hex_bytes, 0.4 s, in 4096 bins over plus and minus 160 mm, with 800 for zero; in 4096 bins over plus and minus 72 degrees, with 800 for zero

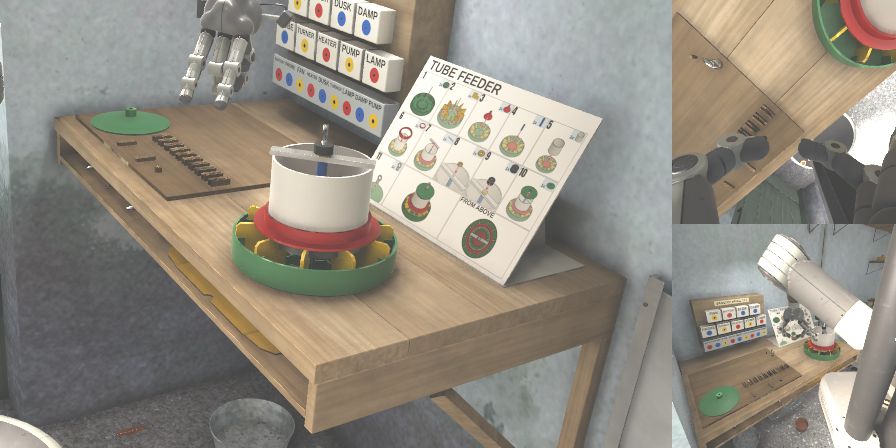R -149 393 1454, 0 100 -3, -25 -3 -97, 30, tips 0 -28 158, 30 123 158, 0 25 160, -30 124 157. Camera 1433, 4 40 92, 100 -10 0

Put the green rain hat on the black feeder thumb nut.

3D744C9A47FA80F64DCD3800800800800800800800800800800800800
